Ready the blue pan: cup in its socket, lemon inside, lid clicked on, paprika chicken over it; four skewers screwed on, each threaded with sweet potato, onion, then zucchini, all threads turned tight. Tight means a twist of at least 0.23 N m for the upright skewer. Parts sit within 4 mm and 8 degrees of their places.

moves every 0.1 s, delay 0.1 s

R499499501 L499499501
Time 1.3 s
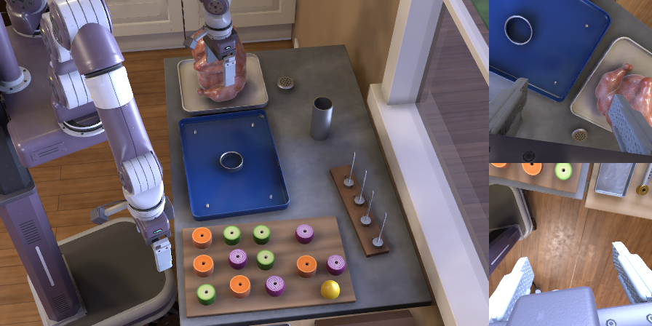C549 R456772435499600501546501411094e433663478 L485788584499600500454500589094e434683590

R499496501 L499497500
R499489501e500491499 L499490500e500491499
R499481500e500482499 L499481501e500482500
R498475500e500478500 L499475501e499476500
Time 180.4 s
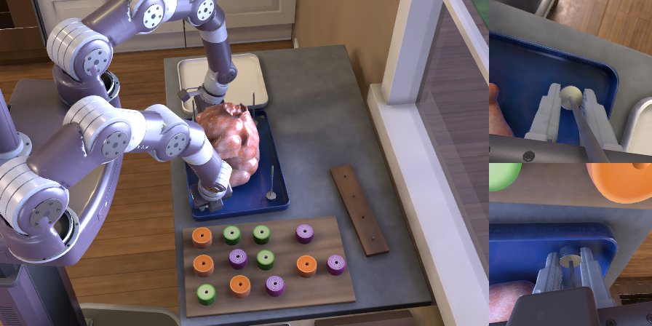C549 R476840514486593535407500464025e461725470 L466841580464593490475500597025e471721570

R499499499501500500515
hold
R499499499500500500500
hold
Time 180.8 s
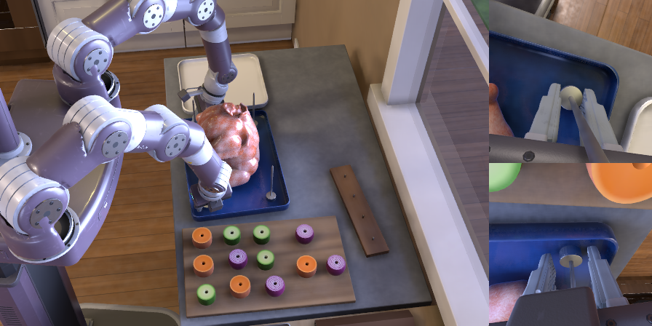C549 R477840514487593535407500464040e461725470 L466841580464593490475500597025e471721570

R499499498500498500500
R499499498500488500500
R499499499500477499500
R499500499500471499500
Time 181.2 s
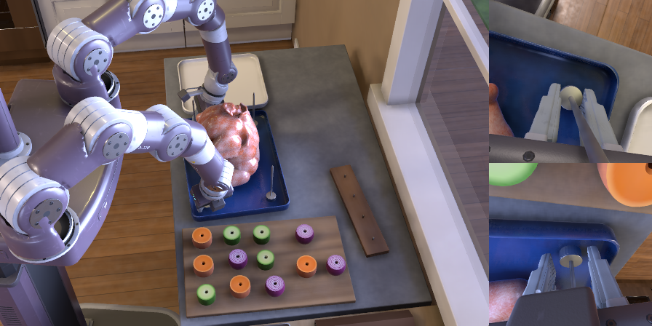C549 R477840514481593532414500449040e462726471 L466841580464593490475500597025e471721570

R499500498500470500500
R499499498500470500500
R500499498500473500500
R499499498500483500500
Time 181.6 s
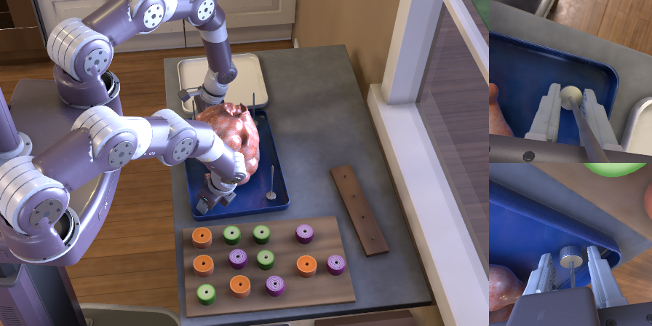C549 R477840513469593521444500417040e464731472 L466841580464593490475500597025e471721570

hold
hold
hold
R500499500500500500460
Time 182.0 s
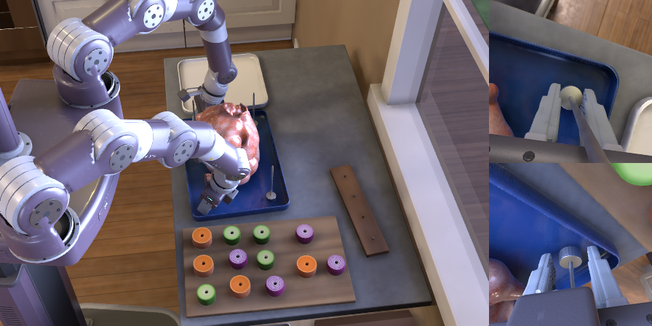C549 R477840513468593520448500414040e464732472 L466841580464593491475500597025e471721570

hold
hold
R499499500500501500500
R499499499500507500500
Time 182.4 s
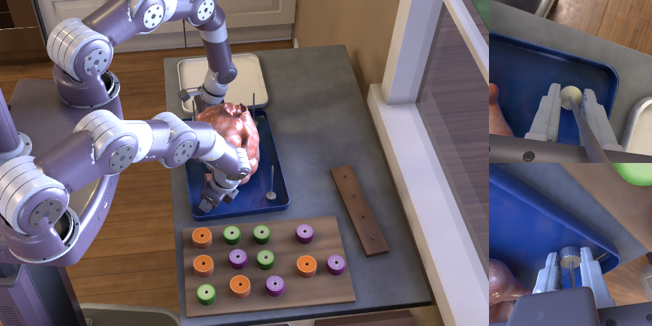C549 R477840513468593519448500414025e464732472 L466841580464593491475500597025e471721570

R499499499500512500500
R499499499500514500500
R499499499500515500500
R499499499500515500500
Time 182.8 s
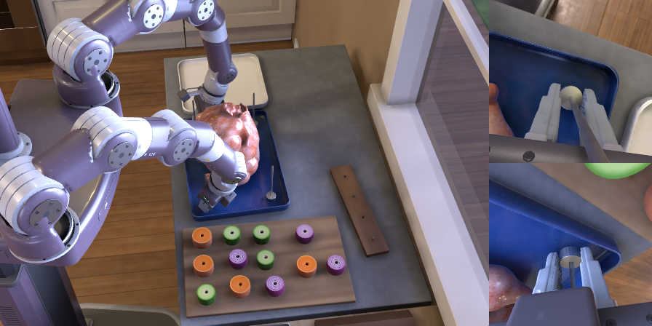C549 R477840513472593526433500426025e464729471 L466841580464593491475500597025e471721570

R499499499500515500500
R499499499500515500500
R499499499500514500500
R499499499500514500500
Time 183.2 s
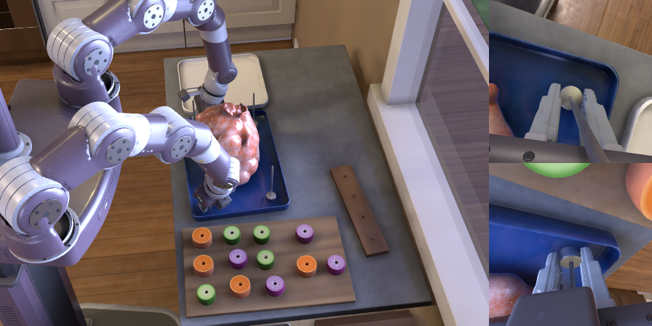C549 R477840513479593531418500443025e463727471 L466841580464593491475500597025e471721570

R499499499500515500500
R499499499500515500500
R499499499500514500500
R499499499500508500500
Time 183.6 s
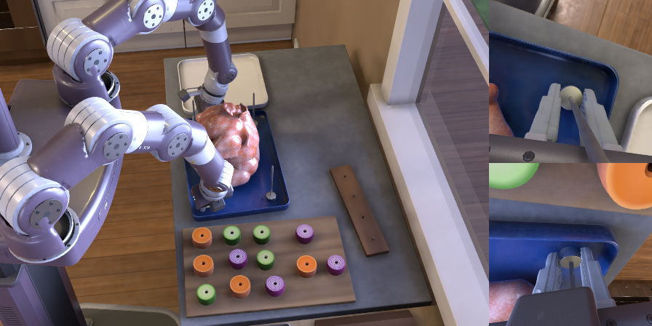C549 R477840513486593535407500462025e461725470 L466841580464593491475500597025e471721570

hold
hold
R499499499500500500515
hold
hold
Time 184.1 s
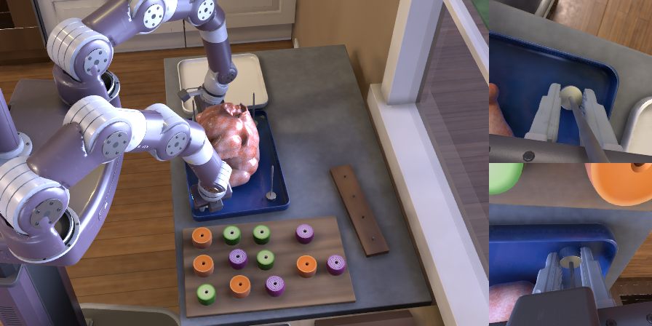C549 R477840513487593535407500464039e461725470 L466841580464593491475500597025e471721570

hold
R499499499500498500500
R499499499500488500500
R499499499500477500500
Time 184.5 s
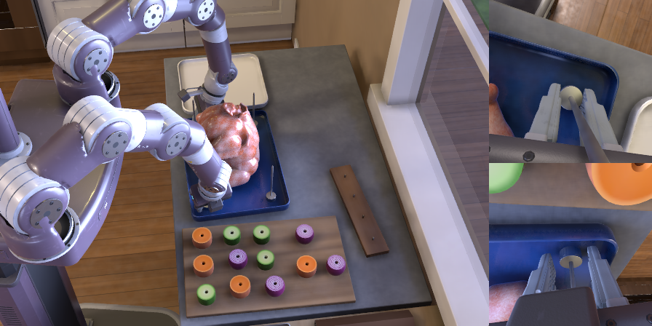C549 R477840513486593534408500461040e462725471 L466841580464593491475500597025e471721570

R499500499500471500500
R499499499500470500500
R499499499500470500500
R499499499500472500500
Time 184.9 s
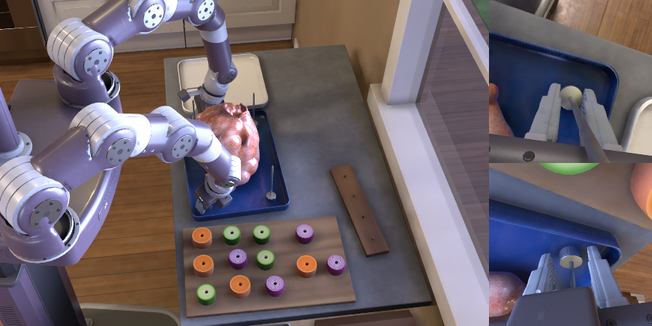C549 R477840514473593526432500427040e464730472 L466841580464593491475500597025e471721570

R499499499500483500500
hold
hold
hold
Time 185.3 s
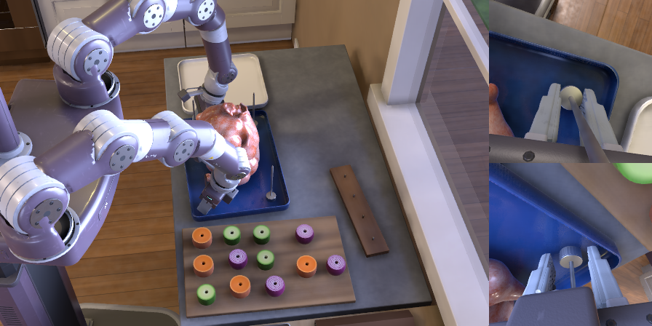C549 R477840514468593519449500414040e464732472 L466841580464593491475500597025e471721570

R499499499500500500460
hold
hold
R499499499501501499500
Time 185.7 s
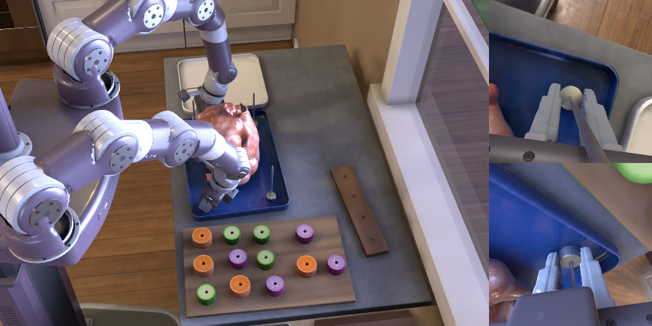C549 R476840513468593519449500414025e464732472 L466841580464593491475500597025e471721570

R499499499501506500500
R499499499500512500500
R499499499500515500500
R500499499500515500500
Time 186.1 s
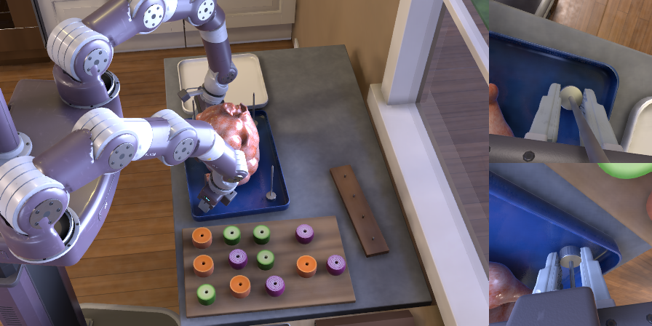C549 R476840513471593524437500423025e464730472 L466841580464593491475500597025e471721570

R499499499500514500500
R499499499500514500500
R499499499500515500500
R499499499500515500500
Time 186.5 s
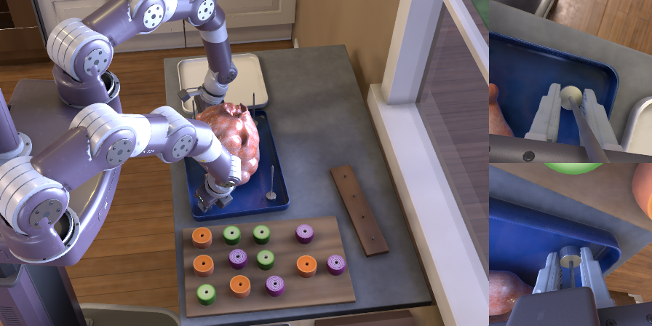C549 R476840514477593530421501438025e464727471 L466841580464593491475500597025e471721570

R499499499500515500500
R499499499500514500500
R499499499500514500500
R499499499500513500500
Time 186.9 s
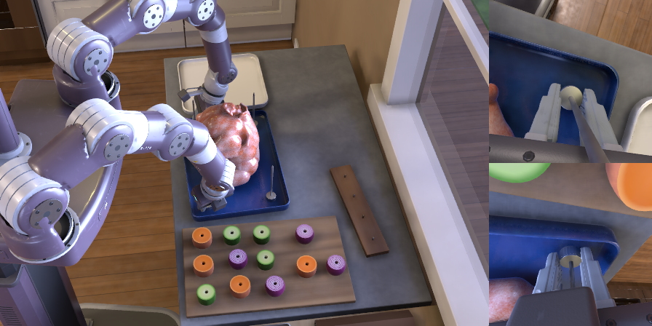C549 R477840514484593534410501457025e462725471 L466841580464593491475500597025e471721570

R499499499500508500500
hold
hold
R499499499500500500515
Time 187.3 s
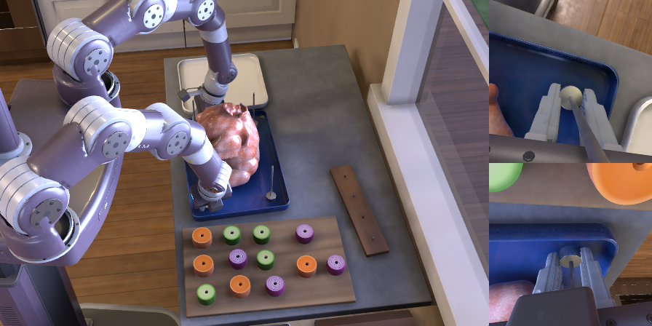C549 R477840514487593535407500464025e461725471 L466841580464593491475500597025e471721570

hold
hold
hold
R499499498500498500500
R499499499500488500500
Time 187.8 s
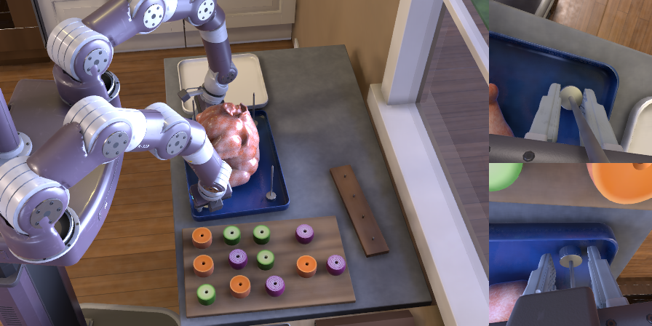C549 R477840514487593535407500463040e461725471 L466841580464593491475500597025e471721570

R499499499500477501500
R500499499500472500500
R500499498500471500500
R499499499500470500500
